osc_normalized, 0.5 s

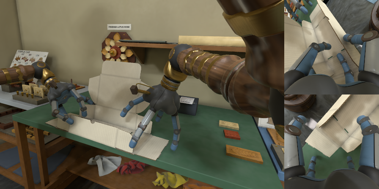R 626 -226 65, 2 36 -93, 100 -5 0, 195, tips 0 -110 179, 110 0 179, 0 110 179, -110 0 179. L 630 84 53, 2 -78 -63, -100 -2 -1, 151, tips 0 63 175, 15 0 178, -1 -108 177, -41 0 178. Base. Camera 81 -422 360, 89 37 -27, 39 -92 4

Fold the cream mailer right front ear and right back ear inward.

[0.016, 0.278, -0.030, -0.004, 0.006, -0.013, -1.00, 0.000, 0.000, 0.000, 0.000, 0.000, 0.000, 0.000, 0.000, 0.000, 0.000, 0.000, 0.000, 0.000, 0.002, -0.001, 0.000, 0.000, 0.000, -0.39, 0.000, 0.000, 0.000, 0.000, 0.000, 0.000, 0.000, 0.000, 0.000, 0.000, 0.000, 0.000, 0.000, 0.000, 0.000]
